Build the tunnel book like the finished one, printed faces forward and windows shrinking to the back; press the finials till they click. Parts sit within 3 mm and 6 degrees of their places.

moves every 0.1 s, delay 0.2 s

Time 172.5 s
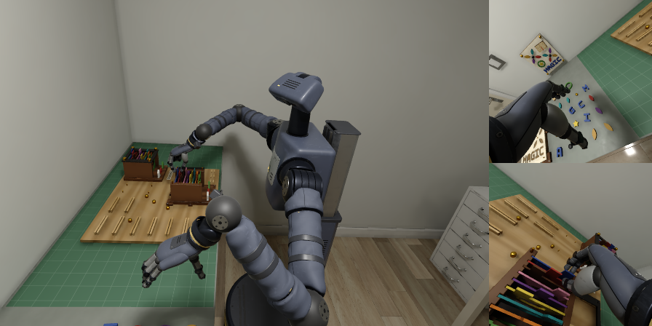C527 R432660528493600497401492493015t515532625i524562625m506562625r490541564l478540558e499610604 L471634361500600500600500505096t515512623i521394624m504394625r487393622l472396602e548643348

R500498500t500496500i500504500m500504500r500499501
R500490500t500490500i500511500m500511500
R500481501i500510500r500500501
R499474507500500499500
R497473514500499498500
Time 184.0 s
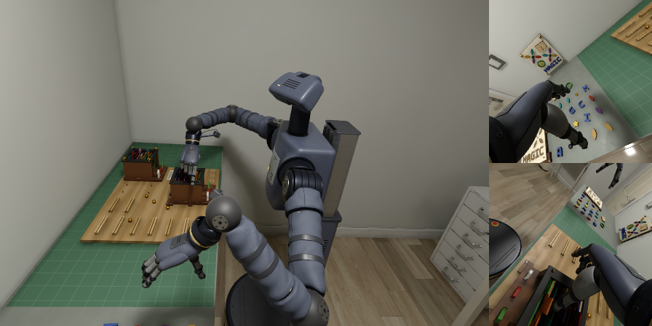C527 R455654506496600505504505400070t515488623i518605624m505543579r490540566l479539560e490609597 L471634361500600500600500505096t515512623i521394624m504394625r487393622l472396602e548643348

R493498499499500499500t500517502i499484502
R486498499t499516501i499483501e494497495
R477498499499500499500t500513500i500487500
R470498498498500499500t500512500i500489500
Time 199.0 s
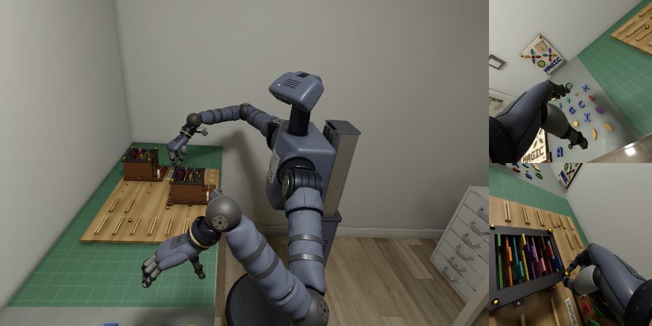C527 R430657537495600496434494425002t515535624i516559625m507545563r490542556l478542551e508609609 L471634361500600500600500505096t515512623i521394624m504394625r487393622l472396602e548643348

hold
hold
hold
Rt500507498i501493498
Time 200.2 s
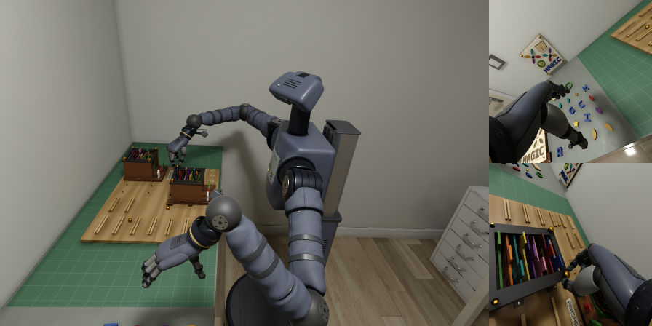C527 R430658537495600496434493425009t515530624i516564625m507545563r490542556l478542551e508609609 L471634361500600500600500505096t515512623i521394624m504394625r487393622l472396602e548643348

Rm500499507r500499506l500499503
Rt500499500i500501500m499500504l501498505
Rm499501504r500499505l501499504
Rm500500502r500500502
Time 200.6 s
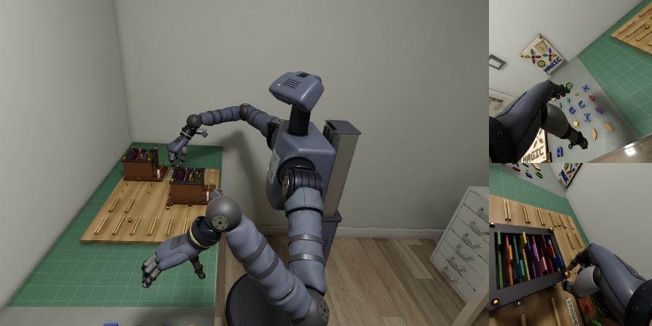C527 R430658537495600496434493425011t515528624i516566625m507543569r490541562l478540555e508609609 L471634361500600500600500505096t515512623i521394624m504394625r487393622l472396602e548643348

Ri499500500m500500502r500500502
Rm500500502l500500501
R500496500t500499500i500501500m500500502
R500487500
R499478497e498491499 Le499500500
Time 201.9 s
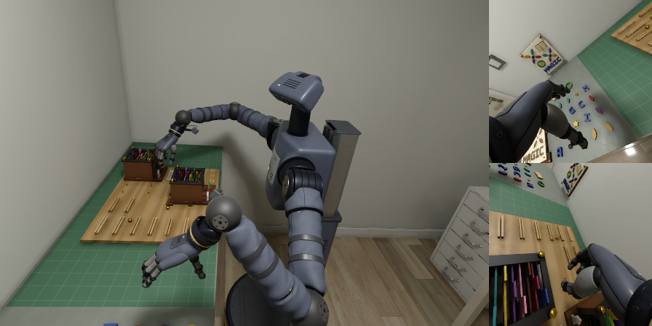C527 R421651519496600496439495421013t515527624i516568625m506543574r490540566l479539559e493606599 L471634361500600500600500506096t515512623i521394624m504394625r487393622l472396602e548644348

R479522456500496501500e469508463
R479523457500495500500
R478523457501495500500
R478523457501496500500
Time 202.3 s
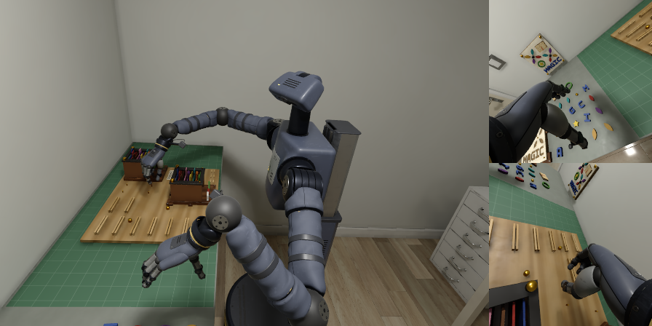C527 R411661500497600496445495417013t515527624i516568625m506543574r490540566l479539559e479610584 L471634361500600500600500505096t515512623i521394624m504394625r487393622l472396602e548644349

R478523457500496500500
R479522458500496501500
R480521461500496501500
R484519469500496500500e492510456
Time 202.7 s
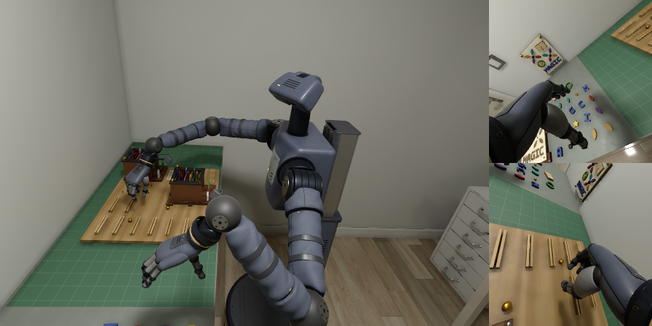C527 R402671481499600497451497413013t515527624i516568625m506543574r490540566l479539559e468616563 L471634361500600500600500506096t515512623i521394624m504394625r487393622l472396602e548644348

R490517482
R495512493
R498506499500500501500
hold
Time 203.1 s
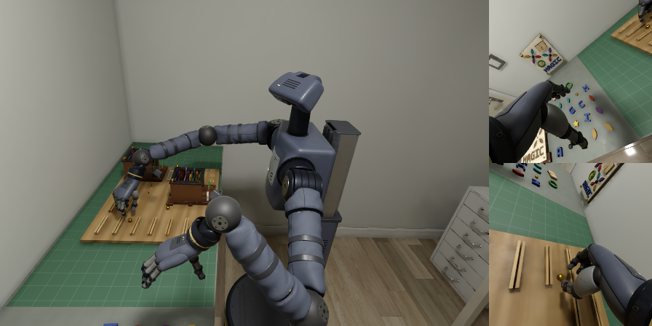C527 R396680469499600497455497411013t515527624i516568625m506543574r490540566l479539559e465621545 L471634360500600500600500506096t515512623i521394624m504394625r487393622l472396602e548644348

R500500500
hold
hold
hold
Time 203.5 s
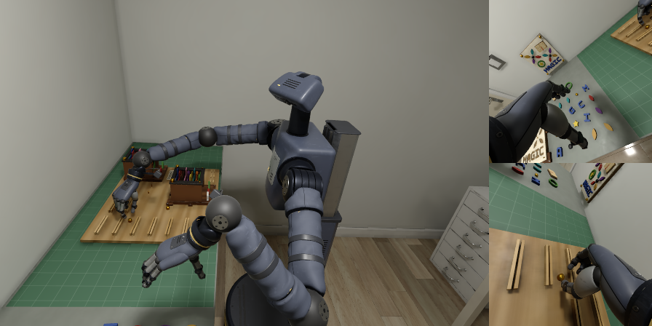C527 R396680469498600497455497411013t515527624i516568625m506543574r490540566l479539559e465622543 L471634361500600500600500505096t515512623i521394624m504394625r487393622l472396602e548644348

R500508500t500501500i500499500
R500515499499500500500t500505499i500495499m500500499r500500499l500500499
R500516499t500502500i499498500m500500501r500500501l501500500
R500513500t500503499i500497499m499500500r500500499
R500508500t500500501i500499501m500500501r500500501l500500501
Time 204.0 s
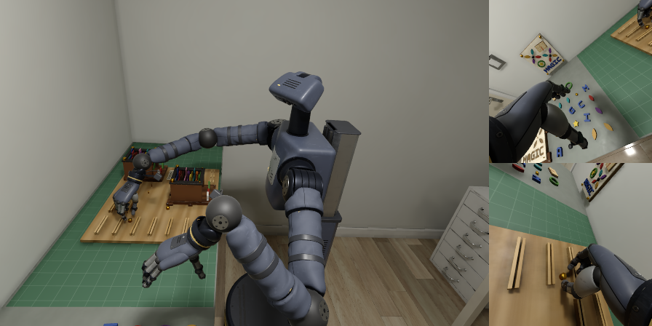C527 R396684469498600497455497411012t515528624i516566625m506543574r490540566l478539559e465625543 L471634361500600500600500506096t515512623i521394624m504394625r487393622l472396602e548644348

R500502500t500502501i500497501
Rt500502501i500497501
Rt500504500i500494500
Rt500506500i501493500
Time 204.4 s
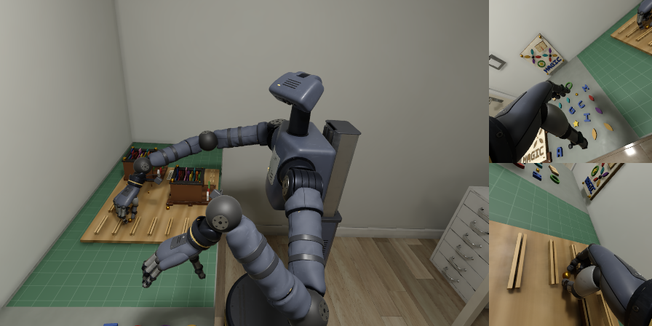C527 R396687468498600497455496411008t515530624i515564626m506543574r490540566l478539560e465627542 L471634361500600500600500505096t515512623i521394624m504394625r487393622l472396602e548644348

Ri501493500
Rt500504499i501495499
Rt500509497i501491496m500500498r500500498l501500498
Rt501514495i502486494m500500497r500500497
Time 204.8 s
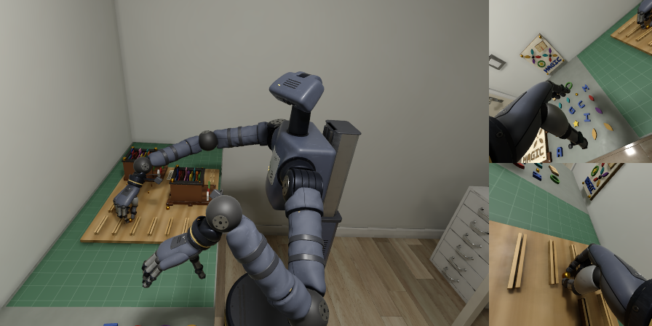C527 R396687468498600497455496411004t515532625i516559627m506543574r490540566l478539560e465627542 L471634361500600500600500505096t515512623i521394624m504394625r487393622l472396602e548644348

Rt501516494i502486494m500500497l501501497
R500500500t502517495i503486495m500500497r500500497
R500492500t502516495m500500497r500500497l501500497
R501481501m500500497r500500497l500500498
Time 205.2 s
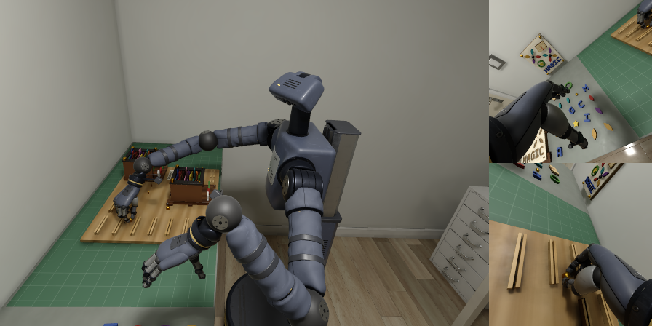C527 R396687468498600497455496411002t515532624i516557625m507543572r490540564l479539558e465627542 L471634361500600500600500505096t515512623i521394624m504394625r487393622l472396602e548644348

R507474504i501485494m500500497r500500497l500500498
R516472509m500500497r500500497l500500498
R527476516e505481540
R536480521499500500500m500500497r500501497l500501498e510482548
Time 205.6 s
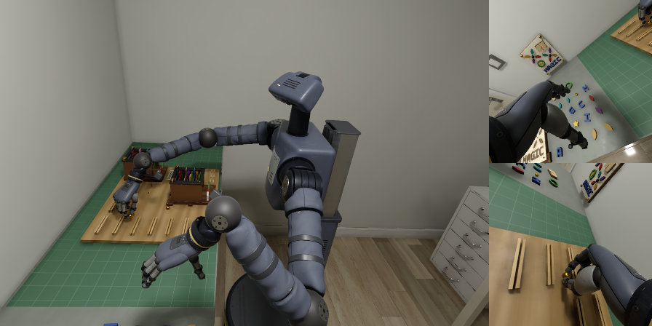C527 R397680469498600497455496411002t515533624i517558626m507543568r490540561l479540555e465623545 L471634360500600500600500506096t515512623i521394624m504394625r487393622l472396602e548644348

R541482524e513484547
R543482525e518485547
R543482525499500500500m500501498r500501499l500501499e519488542
R543483524e521488539
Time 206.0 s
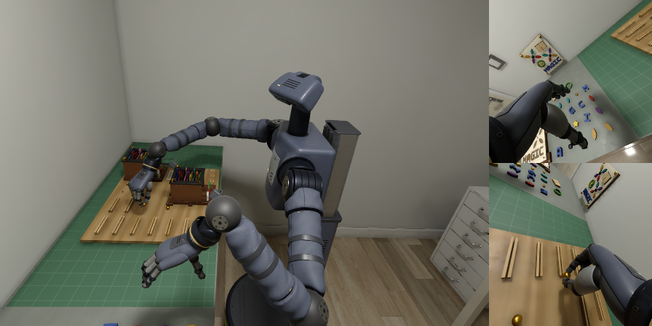C527 R411671477497600496455495411002t515533624i516557626m507544565r490541557l478540552e469615565 L471634361500600500600500505096t515512623i521394624m504394625r487393622l472396602e548644348

R543482524
R543482525t503515495r500501499
R543482525
R543482525500500500500
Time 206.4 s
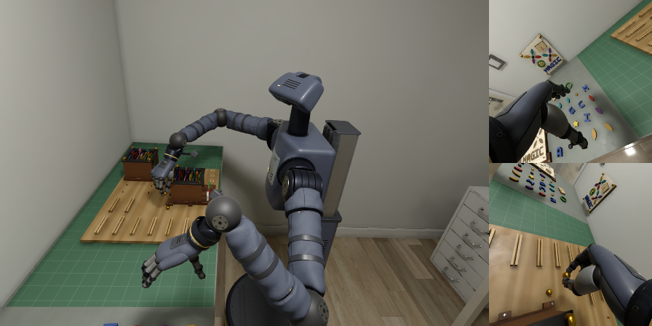C527 R430663488497600495455494411003t515533624i516557626m507545563r490542557l478541551e478610583 L471634361500600500600500505096t515512623i521394624m504394625r487393622l472396602e548644348

R542481524499499500500
R541483523e533492528
R535488520e529494522
R526494515500500500500e524498517
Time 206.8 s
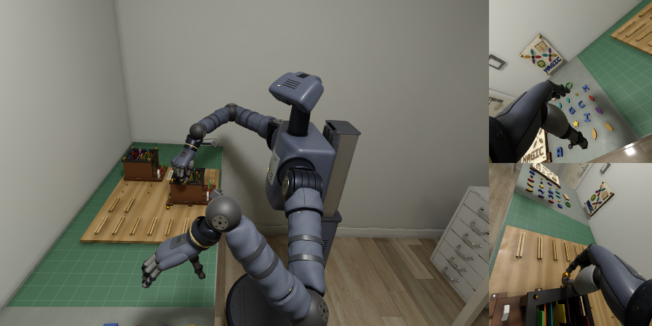C527 R449655499496600494455493411003t516533624i516557626m507545563r490542556l478541551e491607598 L471634361500600500600500505096t515512623i521394624m504394625r487393622l472396602e548644348

R516504509e516501511
R508510505
R503508502
hold
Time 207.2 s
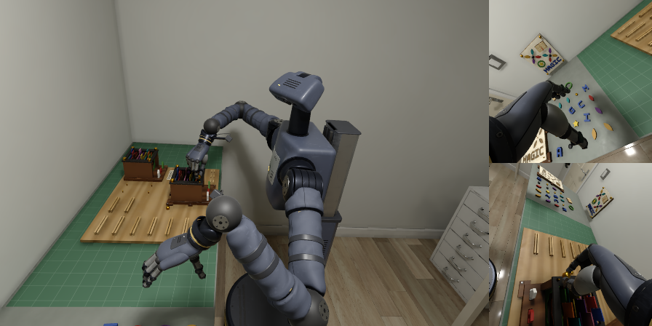C527 R461653506495600493455492411003t516533624i516557626m507545563r490542556l478541551e502606605 L471634361500600500600500505096t515512623i521394624m504394625r487393622l472396602e548644348

hold
hold
hold
R499502500
R499504500
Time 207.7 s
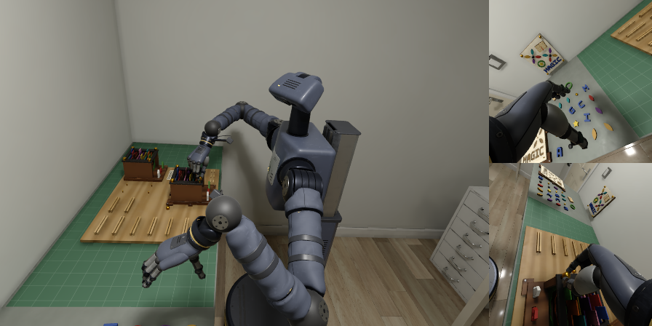C527 R462655507496600494455492411003t516533624i516557626m507545563r490542556l478541551e503606606 L471634361500600500600500506096t515512623i521394624m504394625r487393622l472396602e547644348

R499505500
R500505500
R500505500
R500505500
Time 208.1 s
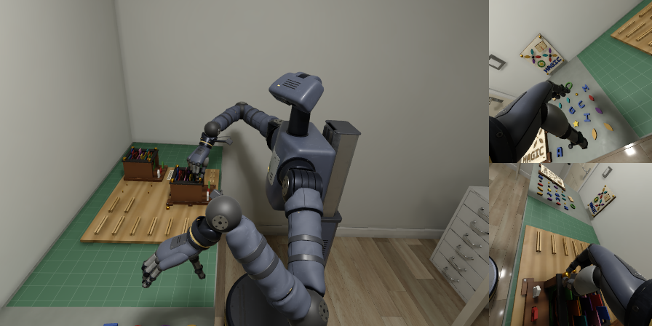C527 R461656507496600494455493411003t516533624i516557626m507545563r490542556l478541551e503607606 L471634361500600500600500505096t515512623i521394624m504394625r487393622l472396602e547644348

R500504500
hold
R500501500
hold
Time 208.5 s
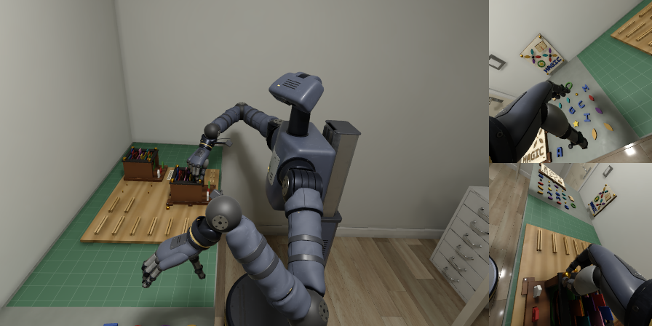C527 R461658506496600494455492411003t516533624i516557626m507545563r490542556l478541551e503608606 L471634361500600500600500505096t515512623i521394624m504394625r487393622l472396602e547644348

Rt501515495r499501500
Rt501511497i502490497
Rt500503499i500497499r500500499
Rt500499500i500501500r501499500
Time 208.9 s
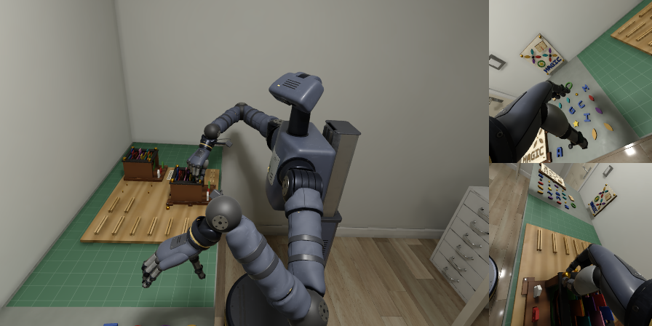C527 R461658506496600494455493411003t516533624i516557625m507545563r490542556l478541551e502608606 L471634361500600500600500505096t515512623i521394624m504394625r487393622l472396602e547644348

Rt500498500i500502500
Rt500497500i499503500
Rt500496500i499505500m500500501
Rt500494500i499507500m500499505r500498503l500499504
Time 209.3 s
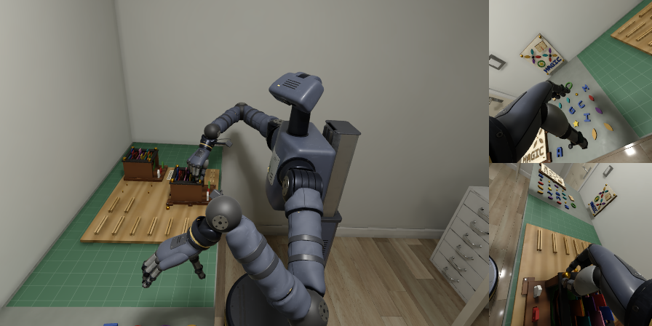C527 R461658506496600494455493411006t516531624i516559626m507545563r491542556l478541551e502608606 L471634361500600500600500505096t515512623i521394624m504394625r487393622l472396602e547644348

Rt500496500i500505500m500499504r499499506l500499503
Rt499497500m500499507r499499505l501498506
hold
Rm499500505r500500502l501499504
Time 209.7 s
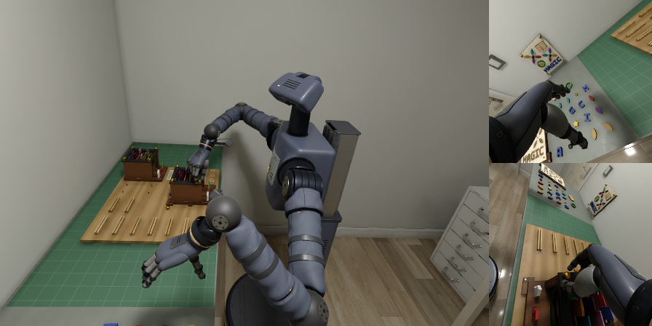C527 R461658506496600494455493411013t516526624i515566626m507544567r491540559l478541554e502608606 L471634361500600500600500506096t515512623i521394624m504394625r487393622l472396602e547644348

Rr500500502l500500502
Rm500500502r500500502l500500502
Rm500500502r500500502
Rr500500502
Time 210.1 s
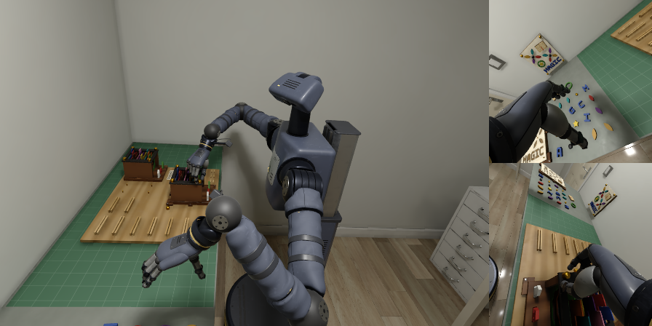C527 R461658506496600494455493411014t515525624i515567626m506543573r490540563l479539559e502608606 L471634361500600500600500506096t515512623i521394624m504394625r487393622l472396602e547644348

R500498500t500499500i500501499
R500489500r500500501
R499479499500501500500t500501500
R494473497501505502500
R487474494503510503500
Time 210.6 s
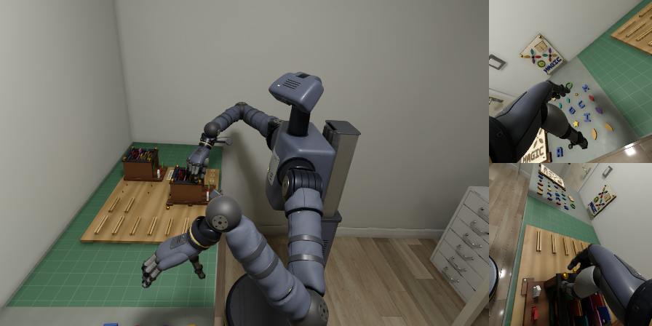C527 R461655506496600494455493411015t515525624i516567625m506543574r490540566l479539560e502607606 L471634361500600500600500505096t515512623i521394624m504394625r487393622l472396602e547644348

R480487490505514504500
R473502487506518506500
R467515485508523507500
R463523483509526507500e456501457
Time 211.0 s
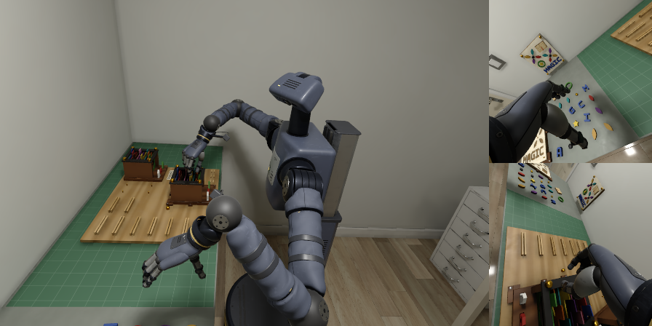C527 R454647503490600500441494419014t515526624i516567625m506543574r490540566l479539560e497603602 L471634361500600500600500506096t515512623i521394624m504394625r487393622l472396602e547644348

R463526481510527507500e455503449
R465526482510525506500e460506446
R472527486508519505500e472510457
R480530491506514503500e481513467
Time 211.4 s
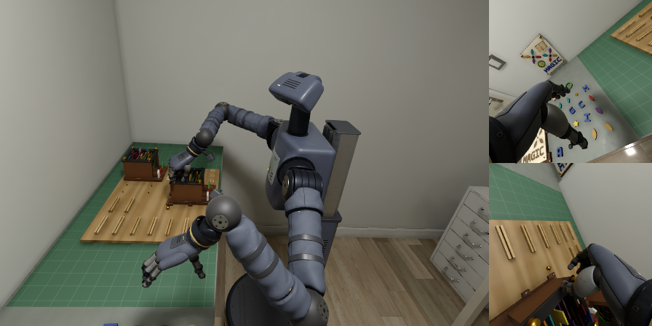C527 R438657497484597519415497447014t515526624i516567625m506543574r490540566l479539560e479603584 L471634361500600500600500506096t515512623i521394624m504394625r487393622l472396602e548644348

R486538495505511502500e487521473
R489542496503508501500e491522478
R495537497502504500500
R498524499
